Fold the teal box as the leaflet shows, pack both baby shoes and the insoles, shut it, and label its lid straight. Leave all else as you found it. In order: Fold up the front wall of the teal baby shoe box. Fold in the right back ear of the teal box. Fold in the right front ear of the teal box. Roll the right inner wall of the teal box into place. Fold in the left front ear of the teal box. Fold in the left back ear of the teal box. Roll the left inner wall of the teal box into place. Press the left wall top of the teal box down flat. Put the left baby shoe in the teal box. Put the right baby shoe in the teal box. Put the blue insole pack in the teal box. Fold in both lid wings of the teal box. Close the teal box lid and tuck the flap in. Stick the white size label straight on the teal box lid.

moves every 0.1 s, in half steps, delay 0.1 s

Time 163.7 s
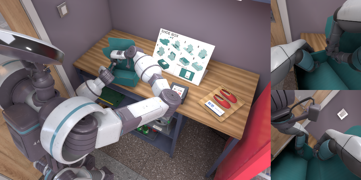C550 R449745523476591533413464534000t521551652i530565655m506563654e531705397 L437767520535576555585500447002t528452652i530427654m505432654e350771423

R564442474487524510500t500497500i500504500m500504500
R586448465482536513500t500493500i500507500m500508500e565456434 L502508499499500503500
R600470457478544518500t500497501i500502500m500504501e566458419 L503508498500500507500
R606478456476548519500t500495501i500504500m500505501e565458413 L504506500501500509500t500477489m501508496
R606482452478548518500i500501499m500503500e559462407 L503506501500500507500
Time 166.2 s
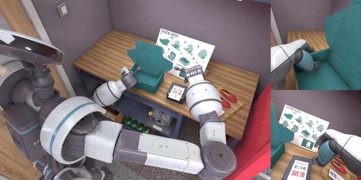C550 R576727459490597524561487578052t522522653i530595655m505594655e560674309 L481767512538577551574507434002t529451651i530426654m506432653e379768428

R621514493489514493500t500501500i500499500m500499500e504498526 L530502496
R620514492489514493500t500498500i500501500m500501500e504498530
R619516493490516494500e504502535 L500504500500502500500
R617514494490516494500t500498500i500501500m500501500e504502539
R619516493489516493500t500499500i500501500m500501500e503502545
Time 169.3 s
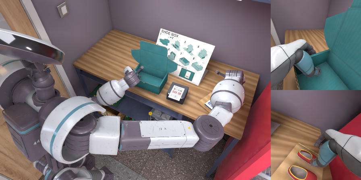C550 R646751452504600503581495559058t521519653i530597655m505597655e560681340 L486762511541578547572503431050t521477653i530407654m506407654e385767429

L482388501480520514500t500501500i500499500m500499500e535468556
L469418511488534519500e489478564
L458446520498548520500t500502500m500498500e441488565
L452464526504556519500e413492561
L452468526507560517500t500502500i500498500m500498500e402490558
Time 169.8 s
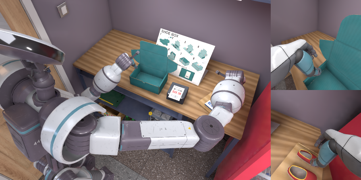C550 R647752452504600503581495559058t521519653i530597655m505597655e560681340 L481739512541587528554502416052t521478653i530406654m506406655e386761443

R499498498 L454474525508560514500e398486555
L456476524508558514500t500502500e396482556
L458474523508558514500m500499500
L457474525508558514500t500502500i500499500m500498500
L455476526506560515500
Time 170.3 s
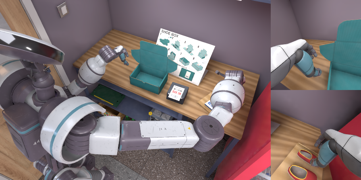C550 R646751452504600503581495559058t521519653i530597655m505597655e560681340 L469731518539591512500513401056t521480653i530404654m506404655e358755461

L457474525506560515500t500502500i500498500
L457472525507558512500
L464478521506550510500
L478488513503528505500
hold
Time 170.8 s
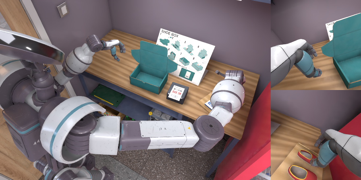C550 R646751452504600503581495559058t521519653i530597655m505597655e560681340 L460725523531595503456517412060t521482653i530402654m506402655e342746471

hold
L501500502500500500500
hold
hold
hold
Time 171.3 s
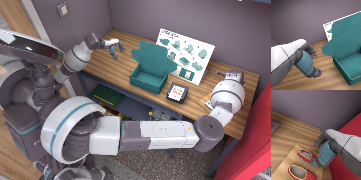C550 R646751452504600503581495559058t521519653i530597655m505597655e560681340 L459724524531595502452517414060t521482653i530402654m506402655e340745472

R500498500
R500496500 L499500498
R500494500 L498500497
hold
hold
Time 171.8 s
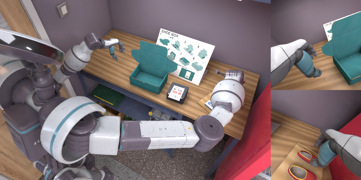C550 R646750452504600503581495559058t521519653i530597655m505597655e560680340 L459724523531595502452517414060t521482653i530402654m506402655e340745472

hold
R503534501500494500500
R503564501500490500500
R502572499
R503546501 L501498502
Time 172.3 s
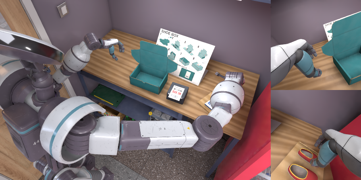C550 R646756452504600503579495562058t521519653i530597655m505597655e559683341 L458724523531595502452517414060t521482653i530402654m506402655e339745472

R500532500
R497532499t500502500i500498500m501498500
R497522499500498500500t500505500i500495500m501494500
Rt500505500i500495500
R503500501500500500500t500505500i500494500m500495500
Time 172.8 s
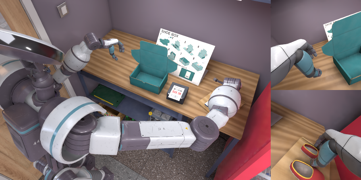C550 R646766452504600503578495563055t521520653i530595655m506595655e558688343 L458724523531595502452517414060t521482653i530402654m506402655e340745472

Rt500504500i500494500m500495500
R500500500t500504500i500494500m500495500
Rt500504500i500494500m500495500
Rt500501500i500499500m500494500
Rt500500499m500498500
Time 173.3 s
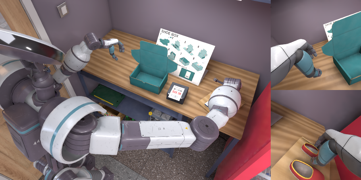C550 R647766452504600503578495563041t521526654i530587655m506587655e558687343 L458724523531595502452517414060t521482653i530402654m506402655e340745472

Rt500506499i500496499m500499499
Rt501511498i500493498m500499498
Rt501514498i500491498m500497499
R500492500m500496499
R500452500e509474488
